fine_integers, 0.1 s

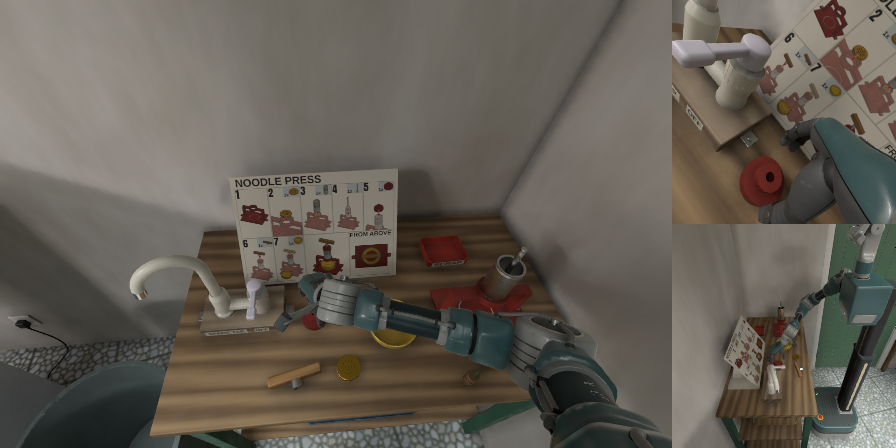R 475 22 858, 0 2 -100, 93 36 0, 77, tips 15 1 124, 24 93 126, 7 93 125, -10 40 66, -21 40 59. Base. Camera 132 -9 1542, 66 -5 -75, -7 -100 0
47536,2195,85785,-17742,-25770,-186,7696,1491,71,12430,2420,9263,12582,653,9271,12529,-1015,3983,6649,-2129,3952,5930,0,0,0

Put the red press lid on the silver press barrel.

47501,2174,85429,-17737,-25773,-187,7701,1499,99,12429,2417,9281,12579,651,9289,12530,-1021,3976,6650,-2097,3956,5934,1,3,-1
